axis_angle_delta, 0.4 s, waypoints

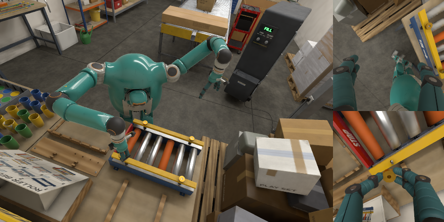R 510 -113 185, 0 -1 -100, 85 53 0, 21, tips 0 -19 145, 12 18 146, -12 19 146. L 254 418 337, 0 0 -100, 45 -89 0, 126, tips 0 75 145, 12 -74 147, -12 -74 147. Base. Camera 897 -57 930, -64 23 -73, 20 97 12

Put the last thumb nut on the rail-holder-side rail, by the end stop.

right position: 0.6 1.3 -0.3; rotation: 0.00 -0.01 1.00 7.4; gripper: 0.6; thumb: 0.0 0.8 -0.3; index: 0.0 -0.4 -0.1; middle: 0.0 -0.6 -0.2
left position: 0.0 -0.1 0.1; rotation: -0.82 -0.58 0.05 0.1
base: 0.0 0.0 0.0
